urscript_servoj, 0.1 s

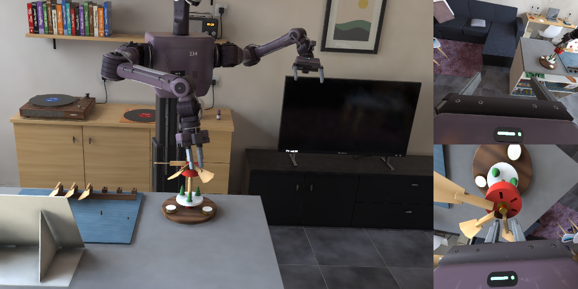R joints 93 25 -99 79 -67 -10 132, 630 -94 204, 35 7 -93, -19 98 0, 26. L joints 104 139 -72 109 -75 41 -122, 275 552 420, 79 -30 -53, -32 -95 5, 110. Torso joints 892. Base. Camera 2029 -567 855, -87 34 -36, 34 94 5
servoj([1.6294, 0.4447, -1.7342, 1.3740, -1.1712, -0.1676, 2.3004]) # right
rq_move(195) # right
servoj([1.8129, 2.4261, -1.2532, 1.8999, -1.3151, 0.7178, -2.1296]) # left
rq_move(0) # left
set_torso([0.892])
set_base([0.000, 0.000, 0.0000])

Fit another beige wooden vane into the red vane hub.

servoj([1.6339, 0.4478, -1.7311, 1.3788, -1.1755, -0.1667, 2.3007]) # right
servoj([1.8128, 2.4279, -1.2525, 1.9004, -1.3158, 0.7189, -2.1307]) # left
set_base([0.000, 0.000, 0.0001])
